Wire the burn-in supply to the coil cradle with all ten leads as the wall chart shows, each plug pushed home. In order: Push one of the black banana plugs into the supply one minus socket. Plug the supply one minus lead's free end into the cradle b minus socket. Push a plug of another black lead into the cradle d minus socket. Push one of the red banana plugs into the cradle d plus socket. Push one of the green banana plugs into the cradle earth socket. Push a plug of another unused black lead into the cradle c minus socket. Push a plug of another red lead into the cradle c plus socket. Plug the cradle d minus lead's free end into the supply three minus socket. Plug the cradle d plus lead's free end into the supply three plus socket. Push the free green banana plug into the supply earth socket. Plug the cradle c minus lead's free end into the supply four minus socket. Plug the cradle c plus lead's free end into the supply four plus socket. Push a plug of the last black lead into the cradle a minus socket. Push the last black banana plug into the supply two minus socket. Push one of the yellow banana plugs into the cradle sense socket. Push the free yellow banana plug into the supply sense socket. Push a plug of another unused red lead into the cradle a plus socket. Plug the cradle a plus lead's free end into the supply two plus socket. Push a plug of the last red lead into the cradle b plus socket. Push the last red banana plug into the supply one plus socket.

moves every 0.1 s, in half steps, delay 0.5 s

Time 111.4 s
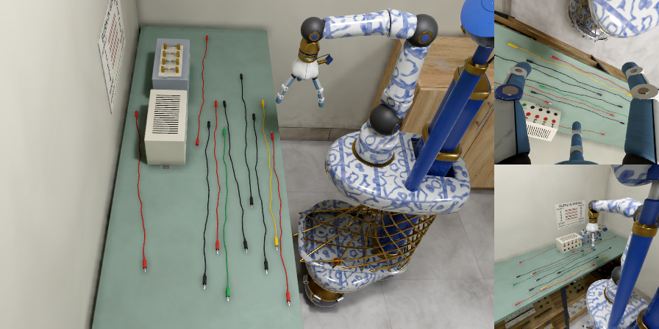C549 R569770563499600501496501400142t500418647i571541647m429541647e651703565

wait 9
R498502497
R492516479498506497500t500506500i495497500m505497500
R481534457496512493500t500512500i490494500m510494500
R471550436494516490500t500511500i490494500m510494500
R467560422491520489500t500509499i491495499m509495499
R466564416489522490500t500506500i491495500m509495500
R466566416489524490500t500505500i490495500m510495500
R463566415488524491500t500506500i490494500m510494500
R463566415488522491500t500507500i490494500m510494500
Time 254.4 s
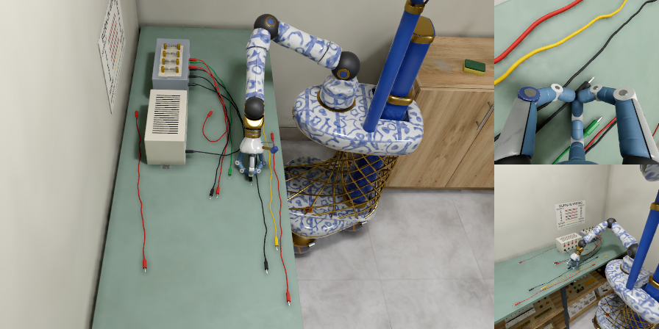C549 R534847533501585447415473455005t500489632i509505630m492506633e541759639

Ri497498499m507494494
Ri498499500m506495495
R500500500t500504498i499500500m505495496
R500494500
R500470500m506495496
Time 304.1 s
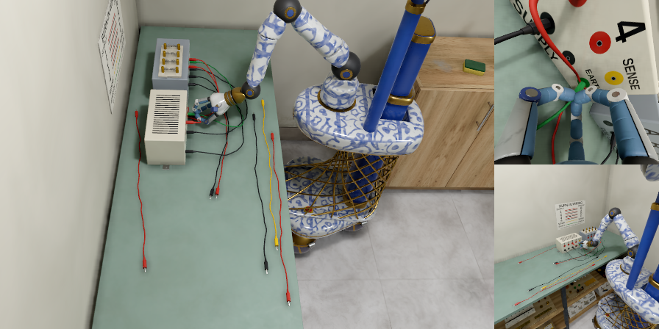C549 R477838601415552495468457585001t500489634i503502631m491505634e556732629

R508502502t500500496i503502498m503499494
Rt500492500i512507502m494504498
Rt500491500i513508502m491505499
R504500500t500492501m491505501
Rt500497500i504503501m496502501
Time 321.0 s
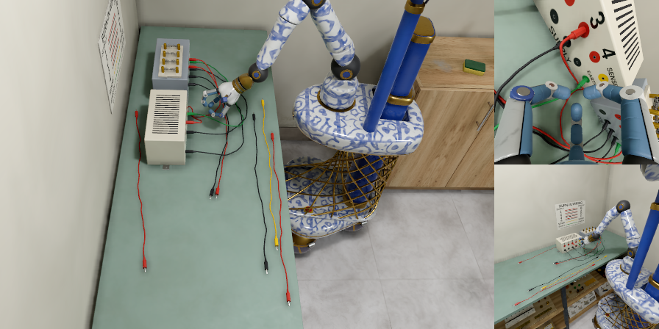C549 R491823593429569485449464578023t500481633i517510633m483509632e578713626

R503498416503462493500
R502500415503462493500
R502502415503460493500
R504506418504460495500
R507514419504462495500
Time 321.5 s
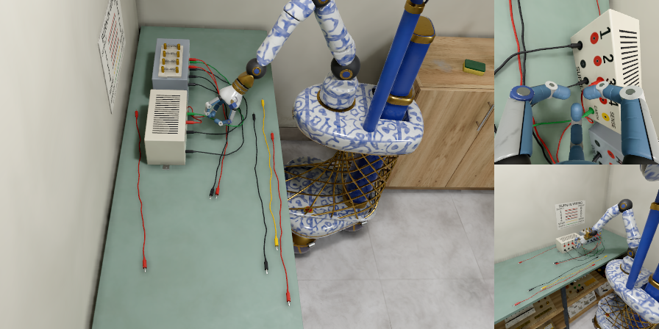C549 R495819573441574467425466557023t500481633i517510633m483509632e579713625

R507520419504462495500
R506528421507462496500
R506534424505462497500
R508542428505462497500
R508546432506462499500
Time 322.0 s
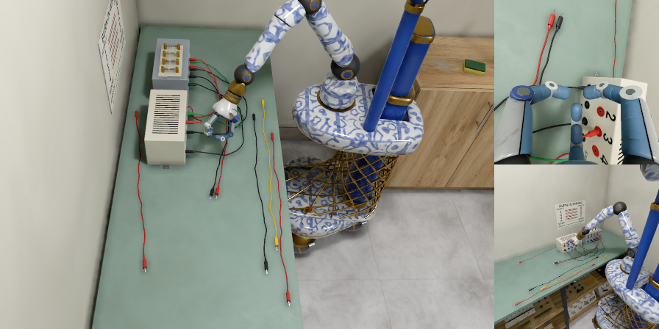C549 R496819550460578452408469525023t500481633i517510633m483509632e570719620

R508542439506466499500
R508536451504472500500
R504520472502484499500
R501506490
hold
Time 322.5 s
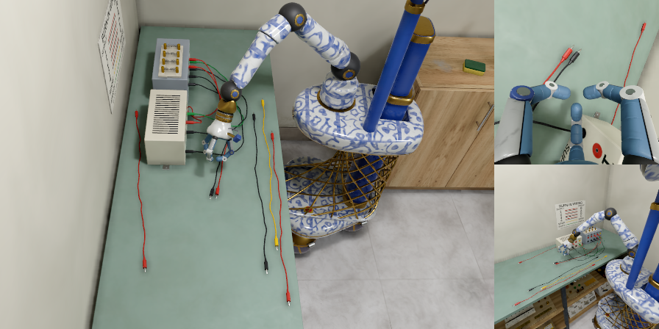C549 R499828529481583447405472490023t500481633i517510633m483509632e558731611

hold
R498520501t500503500i498499500m502499500
R498540501t500502499i499499499m501500499
R498544501t500503499i496497498m504498498
R500536500t500502500i497498500m503498500
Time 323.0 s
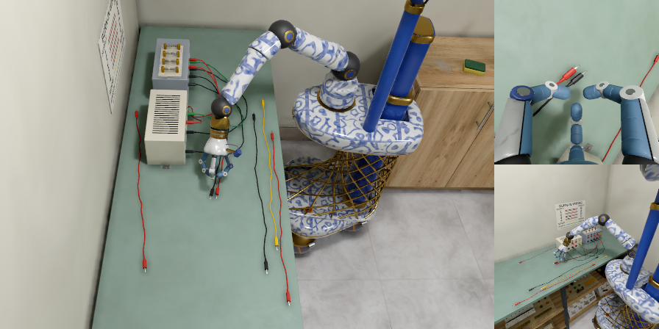C549 R500836519493585448408474470023t500481633i517510633m483509632e552742604

R500530500t500501500i498499500m502499500
R499526498t500500501i500500501m500500501
R499516491t500501500i499500500m501500500
R498506480t500502499i496498498m503498498
R496504474t500499500i499500500m500499500
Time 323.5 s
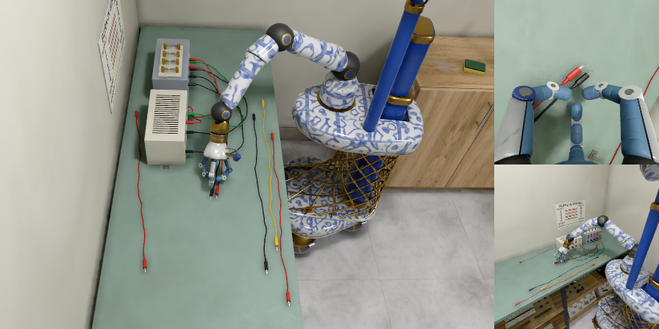C549 R500843519493585448408474470017t500484632i514508631m486508631e549746604

R499506475t500501500i497498499m502498499
R498504485t500499502i502501502m499501502
hold
Rt500498503m498501503
Rt500501502i499499502m500499502
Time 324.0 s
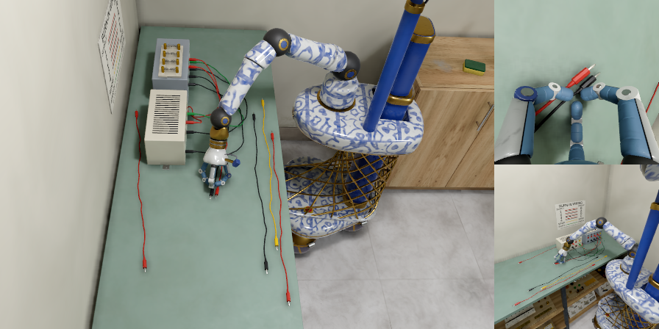C549 R500847517493585448408474470013t500486631i512507632m487507631e548749602

Rt500504501i496498501m503498501
Rt500504500m504497500
Rt500505500i495497499m505497499
Rt500504501i496497500m505497500
Rt500499500i496497500m504497500
